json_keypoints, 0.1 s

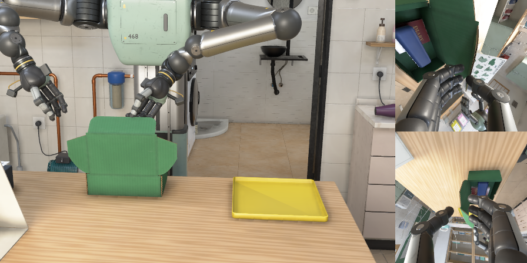R 546 -215 255, 16 54 -83, -99 7 -14, 28, tips 0 -24 145, 23 22 146, 0 22 146, -23 22 146. L 496 16 237, 60 -49 -63, 71 -3 70, 4, tips 0 18 143, 23 -3 145, 0 -3 145, -23 -3 145. Base. Camera 2025 313 595, -97 -7 -25, -7 100 1
{"right": {"points": [527.3, -279.9, 354.5, 569.9, -216.6, 258.8, 522.7, -213.2, 252.0], "thumb": [0.0, -23.6, 144.6], "index": [23.0, 22.0, 146.1], "middle": [0.0, 21.9, 146.3], "ring": [-23.0, 21.7, 146.4]}, "left": {"points": [423.1, 74.2, 312.8, 503.9, 15.3, 245.4, 487.1, 16.2, 228.7], "thumb": [0.0, 18.2, 143.0], "index": [23.0, -3.4, 144.6], "middle": [0.0, -3.3, 144.7], "ring": [-23.0, -3.3, 144.7]}, "base": [0.0, 0.0, 0.000]}

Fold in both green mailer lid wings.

{"right": {"points": [527.6, -280.2, 354.3, 570.0, -216.9, 258.5, 523.1, -213.6, 251.8], "thumb": [0.0, -23.3, 144.4], "index": [23.0, 22.2, 146.1], "middle": [0.0, 22.0, 146.3], "ring": [-23.0, 21.9, 146.3]}, "left": {"points": [414.2, 73.4, 293.6, 502.0, 14.3, 236.3, 490.1, 15.4, 220.2], "thumb": [0.0, 14.3, 142.1], "index": [23.0, -2.9, 144.4], "middle": [0.0, -2.7, 144.4], "ring": [-23.0, -2.7, 144.4]}, "base": [-0.1, 0.1, 0.000]}
